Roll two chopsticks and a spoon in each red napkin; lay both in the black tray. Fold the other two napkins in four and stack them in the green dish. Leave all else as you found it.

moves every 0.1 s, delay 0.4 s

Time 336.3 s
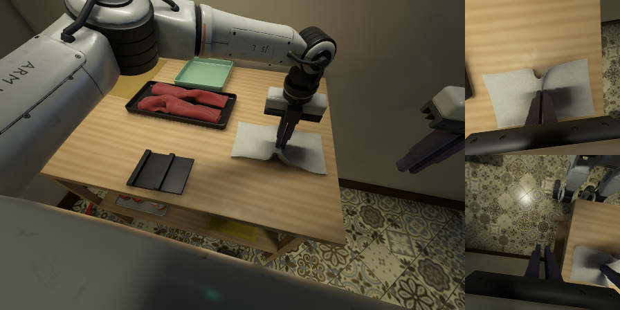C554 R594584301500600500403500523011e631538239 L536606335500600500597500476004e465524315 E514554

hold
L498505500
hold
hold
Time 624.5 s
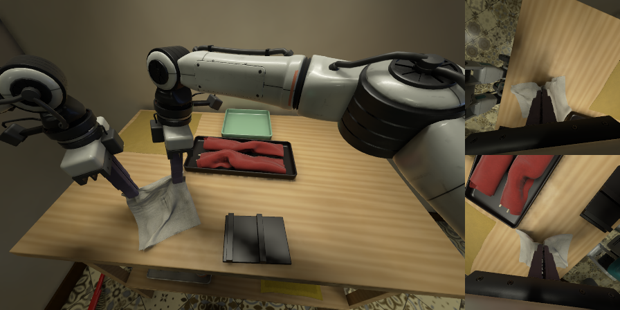C543 R465589324484598494538501407003e543522293 L441589314510599505463499593002e374519266 E506543

R511483500502505500500 L510483504501505500500
R512483500502505500500 L511483504502505500500e507485503
R513483500502505500500 L511483504502505499500e507485502
R513483500502505500500 L511483503502505499500
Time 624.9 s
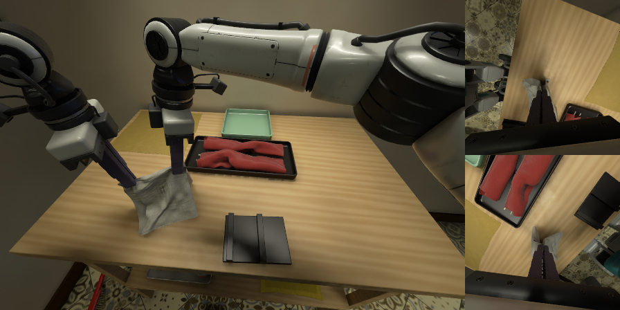C543 R467580324483598496534502406003e547517292 L443580315511599507466497594002e375516267 E506543

R513484500502505500500 L511484504502505500500
R513484500502504500500e511486496 L510483504503505500500
R512484500502504500500 L510483504503505500500
R511485500502504500500 L509485503502504500500
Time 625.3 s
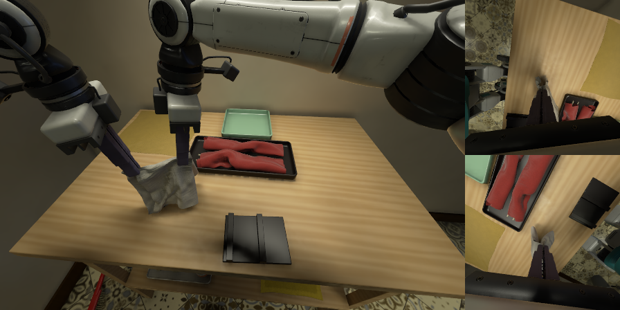C543 R473573324483598501526506404003e553512292 L448573316512599508473495596002e378511268 E506543

R509489500501504499500 L507490503501503500500
R506494500 L505493502501502500500
R502497500
R501499500500500500500
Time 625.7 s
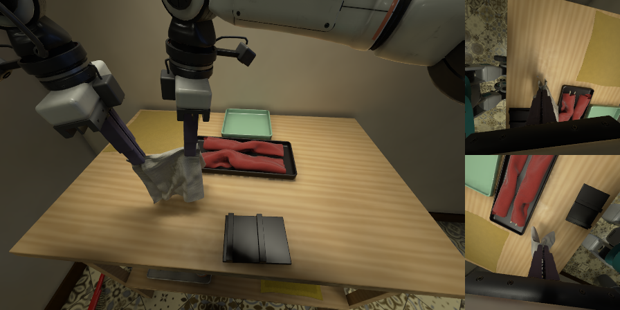C543 R478566323482598505520509402003e559507290 L452565318513598511481491598002e381507270 E506543

hold
hold
hold
hold
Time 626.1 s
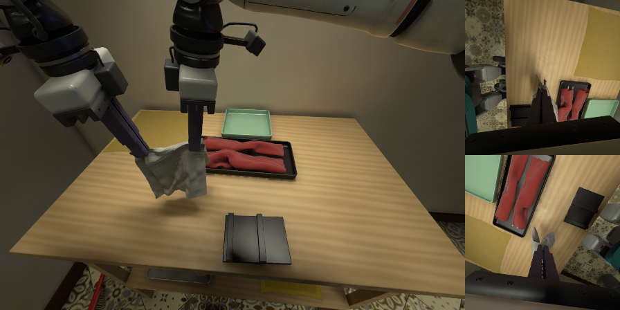C543 R480563323483598506517509402003e560506289 L454563319513598512483490598002e382506271 E506543

R503499503501501500500 L502499503501501500500
R506498507502501500500 L505497508
R511495512504502499500 L510495513503502501500
R515494516505503499500 L514494518505502502500
R517493518506503500500 L515493521506502502500
R518492520506503500500 L516493521506503501500
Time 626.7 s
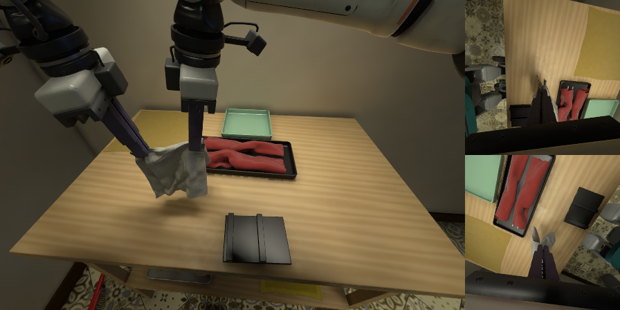C543 R481563324483598507517510402003e561505289 L455563320514598513484490598002e383505272 E506543

R518492520506504499500e510493495 L517493522506503501500e516490509
R518492520506504499500e510492495 L516492522506503501500e517489509
R518492520506503500500 L516492522506503501500
R518493520507503500500 L516492522507503501500
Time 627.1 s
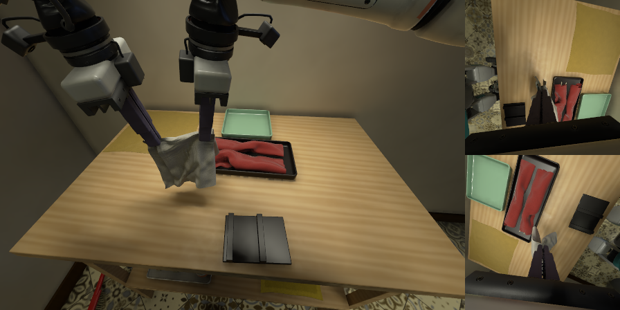C543 R487560331483597515513518402003e566504288 L461560327512598519487483598002e389502277 E506543

R518493520507504499500 L516493522507502501500
R518492519506504499500 L516492522506502502500
R517493520506504499500 L516493522506503502500
R517494521506503499500 L516494523506503501500
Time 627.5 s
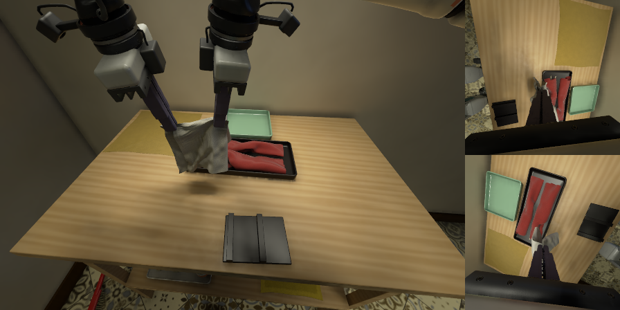C543 R494557340484596525508526404003e571502287 L468557337512596526492475596002e397498281 E506543

R516495521506503499500 L514494524506502501500
R515496522507503499500e506498497 L513495524507502501500
R515498523507502500500e506499498 L513498524507502500500
R514500524507502500500e505501499 L512500525507502500500
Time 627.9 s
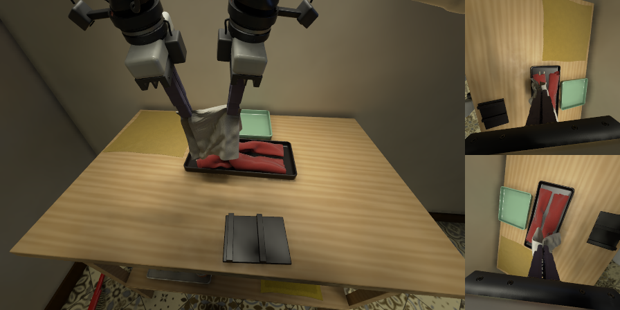C543 R501554348486593534504535406003e574502286 L475554346511593534497466594002e404496285 E506543

R513502525507502499500 L512500526507501500500
R513501525507502499500 L511501526508501500500
R513501525507502499500 L511501526508501500500
R513502525507502499500 L511501526507501500500
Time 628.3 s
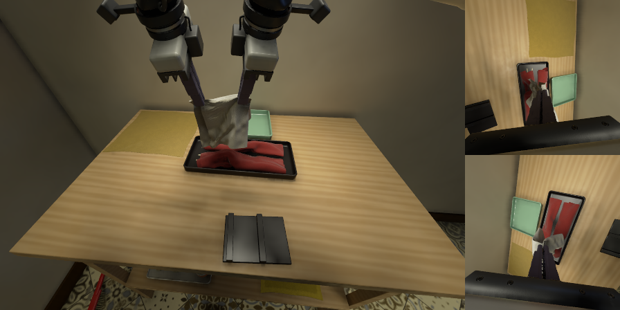C543 R508552358488589543501544410003e577502285 L481552357512590542500458591002e410497289 E506543

R513502525507502499500 L511501527507501500500e513501506
R512502524507502500500 L511501527508501500500
R512501524507502500500 L511501526508502500500
R513501525507502499500 L511502526507502500500
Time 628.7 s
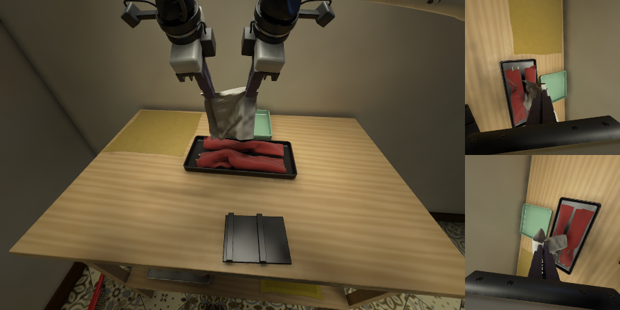C543 R513552369490585552499553415003e578504286 L487552368513585551501448586002e416498292 E506543

R512502525508502499500 L510501527507501500500
R512502524508502499500e499503502 L510501527507501500500
R513501524507503499500e498503502 L511501526508501499500
R512500525507502500500e498505503 L511501526508501499500
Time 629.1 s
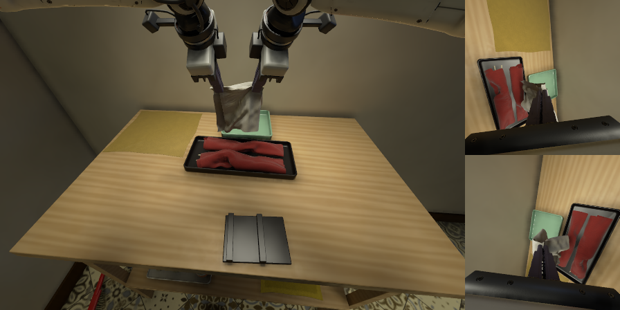C543 R518553379491579561497561421003e579507287 L492553379514579559503440580002e422500296 E506543

R511502525507502500500 L510501526507501500500
R511504524507502499500 L509503527507501500500
R509505524507502499500 L508504527507501500500
R508507525507501499500 L507506526507501500500
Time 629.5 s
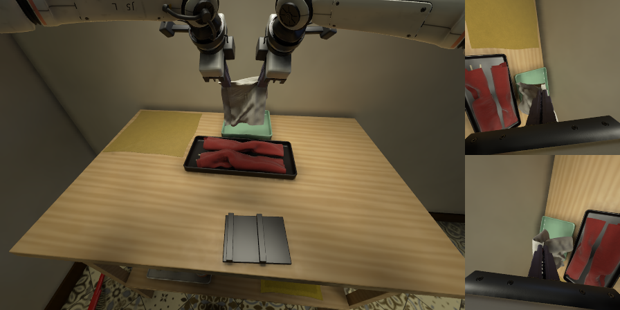C543 R523554390494572569496569428003e578509288 L497554390516573567504432573002e428503299 E506543

R506509525507501499500 L505508526508500500500
R504511524507500500500 L504510526508500499500
R503511524506500500500 L503511526507500499500
R503511524506500499500 L503511526507500499500
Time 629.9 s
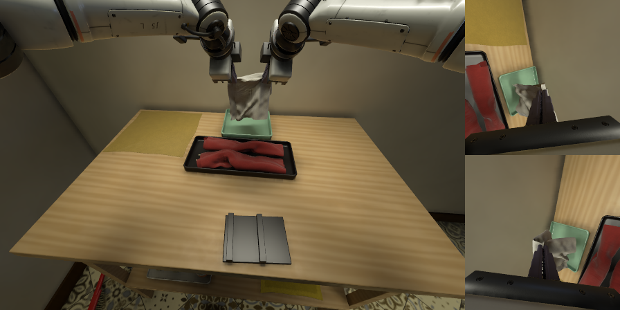C543 R528556401496565576495576435003e577513291 L501555401518566573506426567002e435508302 E506543

R503511524507500499500 L502512527507499500500
R503512524507500500500 L502512526507499500500
R504511524506501500500 L503511525507500499500
R503510522506501499500 L502510524507500499500
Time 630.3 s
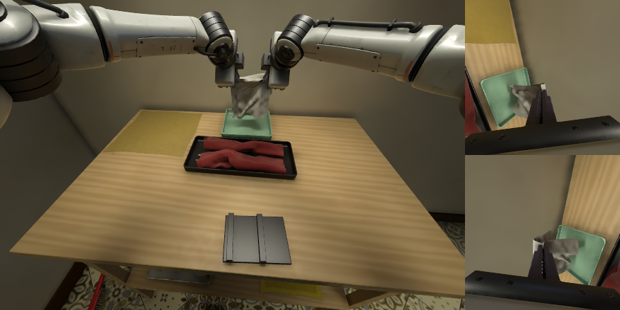C543 R529560411497558582495581442003e572520293 L503560412518559579505419559002e440516305 E506543

R502507516505500499500 L501507518505500500500
R502504510503500500500 L501504511503500500500
R502501504 L500501505
R500500501
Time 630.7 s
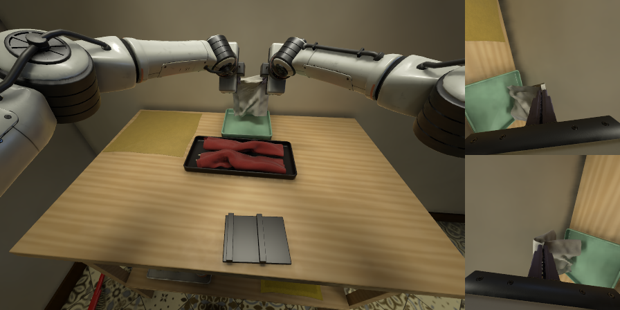C543 R531565420497551586496586449003e567527295 L505565422518552584505415552002e446522306 E506543

L499500500
hold
hold
hold
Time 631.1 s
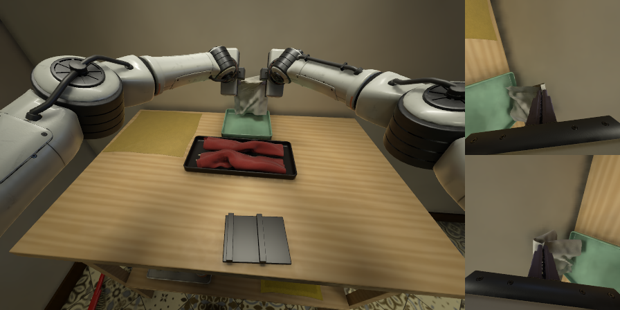C543 R531567425497547588496588453003e562531296 L505567427519547586505412547002e451528307 E506543

E497495
E487480
E477466
E476464
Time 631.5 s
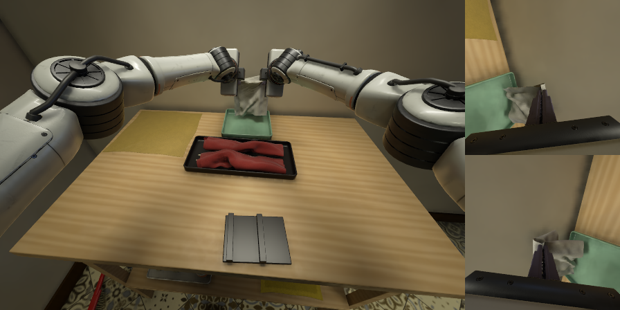C543 R531567425497547588496588453003e562531296 L505567427519547586505412547002e451528307 E506543

hold
hold
hold
hold
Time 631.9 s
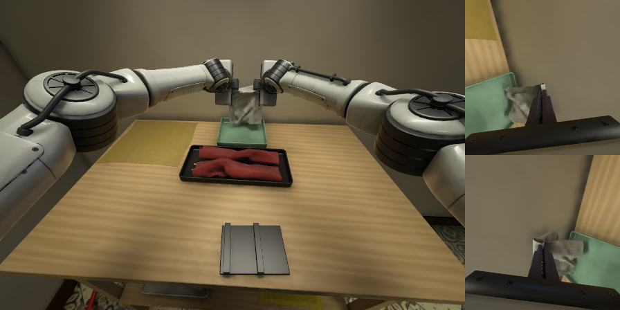C538 R520569426492547588499588453003e558533299 L494569426514547587502412548002e447530303 E502538

hold
hold
hold
R500501501501500500500 L500500501501500500500
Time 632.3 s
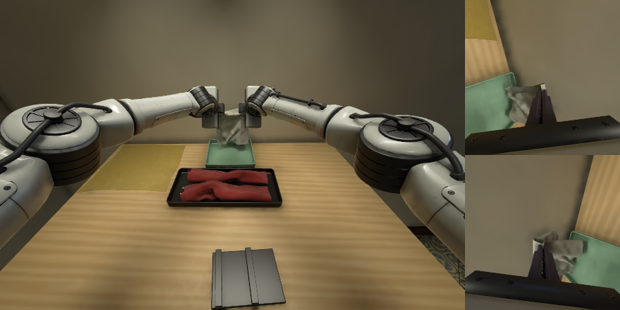C534 R512570426488547587501588453003e555535301 L486570425510547587500412548002e444531300 E500534

R500501502502500500500 L499500502502500500500
R499502504503500500500 L499501503503499500500
R499503505505500500500 L498501503504499500500
R499504505505500500500 L499500504505500500500
R499504505505500500500 L499500504505500500500
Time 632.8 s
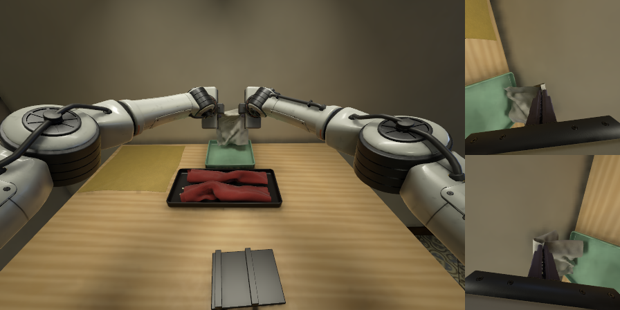C534 R512570426488546588501589454003e555535301 L485570426510546588500411546002e444531300 E500534

R499503506506500500500e495504500 L498500504505500500500e497507501
R499504506506499500500 L499500504505500500500e497508501
R499503505505499500500 L498500504505500500500e498508502
R499506504504500501500 L499500504505500500500e498509501
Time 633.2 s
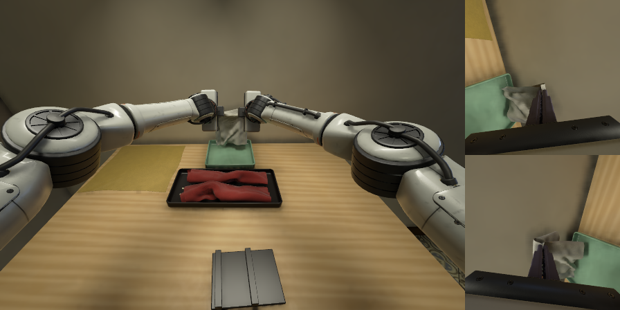C534 R511572428488539591501592460003e554537301 L485570427510540591499409541002e443532300 E500534

R499509503503500501500 L499503503504500500500
R499510502 L499505502503499500500
R500509500 L500505501
R501505500 L500504500e499507500
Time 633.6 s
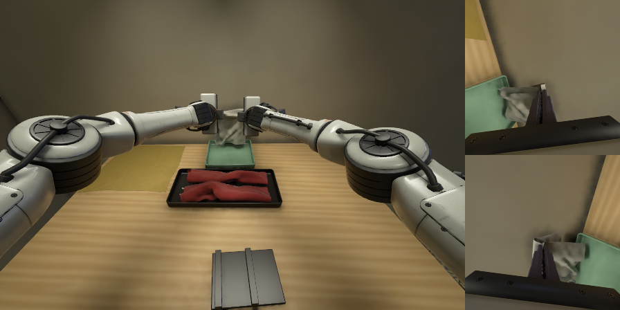C534 R510573430486533593501594467003e553539301 L484570429510534593500406535002e442535301 E500534

L500502500
hold
hold
hold
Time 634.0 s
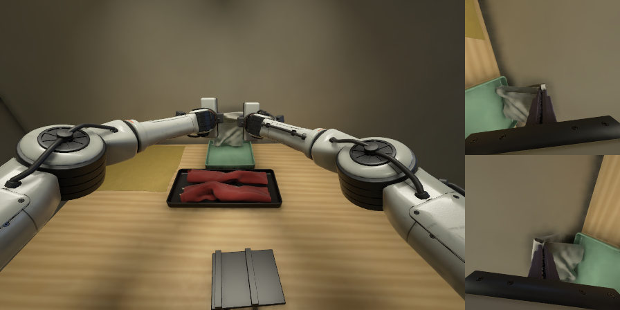C534 R510577431486531594500595469003e551543301 L485573429510531595499405531002e442539301 E500534

hold
hold
hold
hold
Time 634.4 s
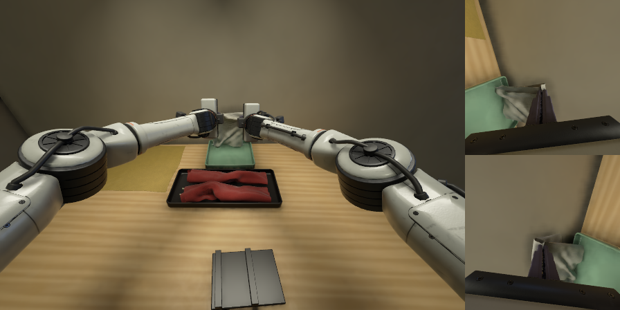C534 R510577431486531594500595469003e551543301 L484573429510531595499405531002e442540301 E500534

R501501498499500499500 L500501498499500500500
R501503496497500499500 L501503496497500500500
R503505493495501500500 L501505493495500500500e493500499
R503507490493501500500 L502507489494501499500e489500501
R502509487492500500500 L502510487492501499500
R502511486492500500500 L501510486492500500500
R502512487492500500500 L501512486491500500500
